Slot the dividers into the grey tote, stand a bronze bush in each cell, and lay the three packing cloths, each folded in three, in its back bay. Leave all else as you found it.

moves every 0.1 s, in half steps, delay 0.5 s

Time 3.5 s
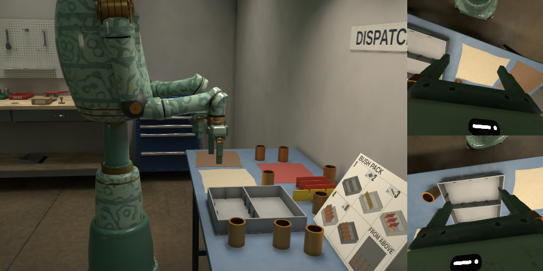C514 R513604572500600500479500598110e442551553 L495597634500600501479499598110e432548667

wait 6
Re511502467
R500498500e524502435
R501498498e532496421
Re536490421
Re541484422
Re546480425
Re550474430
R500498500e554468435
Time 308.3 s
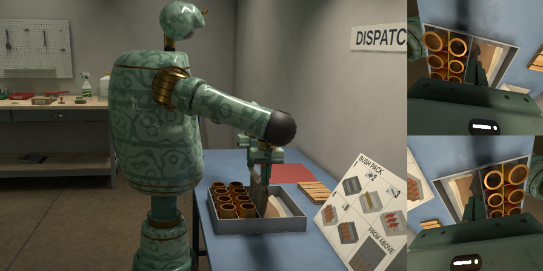C514 R556620546500600500401500490002e548553475 L550620597499600500599501510003e519579660

R522514502 L524514503e497512486
R524516503 L524514503
R524516503 L522514502
R522514502 L522516502
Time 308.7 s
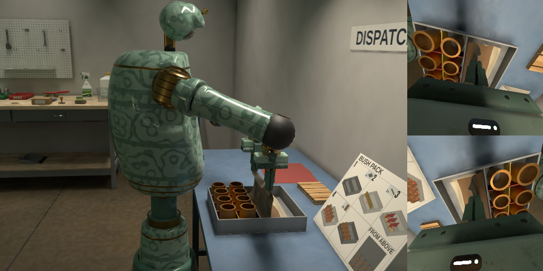C514 R560625547499600500401499490002e548555477 L555624597499600500600501510003e519581658

R522514502 L522516502
R522514502 L522514502
R522514502 L524514503
R522516502 L524514503
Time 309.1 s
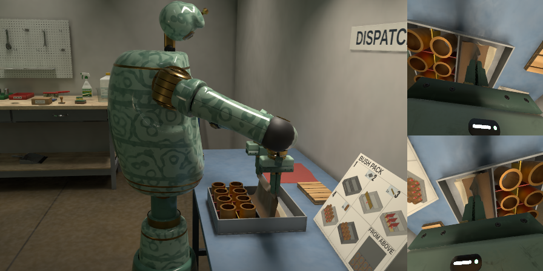C514 R565628547499600500401499490002e548557479 L560628598499600500600501510003e518583655

R524516503 L522516502
R524514503 L522514502
R522512502 L522514502
R518512502 L520512503
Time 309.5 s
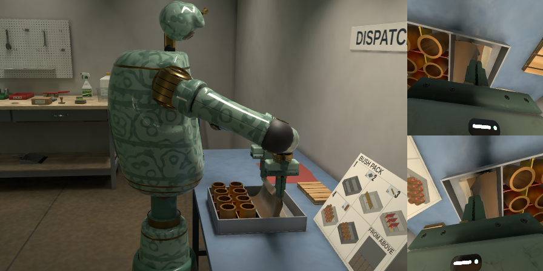C514 R570631548500600500401500490002e548559481 L565631598499600500600501510003e519584653

R513510501 L513508501
R509506501 L509504501
R504502500 L504502500
hold
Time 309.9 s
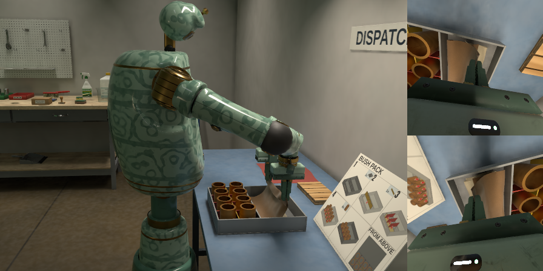C514 R575635548499600500401499490002e548561484 L570635598499600500600501510003e520584650

hold
R497504501499500502500 L497506501499500502500
R496512500499500506500 L496512500499500506500
R494520499499500513500 L494520499498500511500
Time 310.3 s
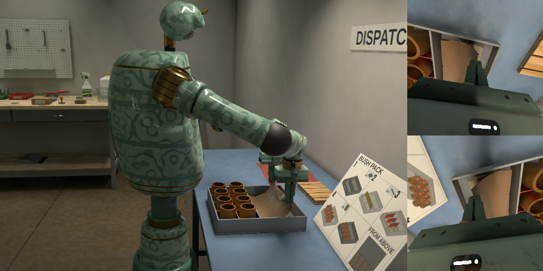C514 R578637549500600500401500490002e548562486 L573637599499600500600501510003e521584648

R492526498500500516500 L491526499499500513500
R487526499498500515500 L486528496500498516500
R484524500498500515500 L483522497498498518500
R478516498498500518500 L478516498498500515500
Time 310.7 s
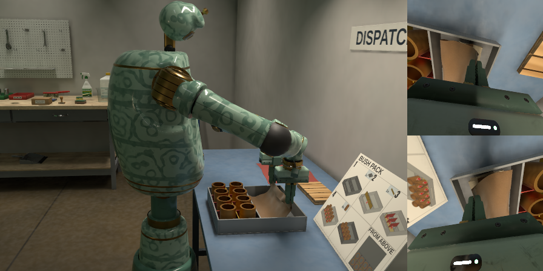C514 R578638549499600500401499490002e548562486 L573638599498600500600502510003e521584648

R473510498498500518500 L473510498498500515500
R472508497498500515500 L471508498500500516500
R469508497498500515500 L471508498498500518500
R470508496498500518500 L469508497497500517500
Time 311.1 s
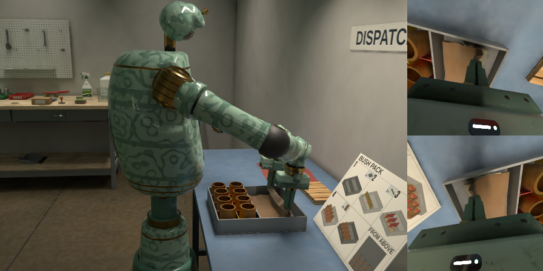C514 R576643548488599499401488490002e548565489 L571643598488599499599512510003e521585644

R471508498498500518500 L470508496498500515500
R473508498498500515500 L472508497500500516500
R474508496499500513500 L475508499500500516500
R483510497498500511500 L485508498
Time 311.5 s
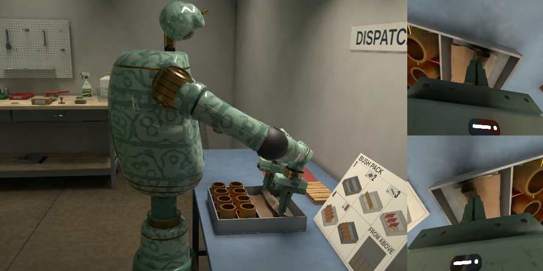C514 R571646548476597498403476490002e548567492 L566646598476597498597524510003e522585643

R491512499 L492510498500500504500
R499512502501500498500 L498512499499500497500
R504512500502500492500 L503514502500500493500
R507512500502500485500 L506512501501500487500
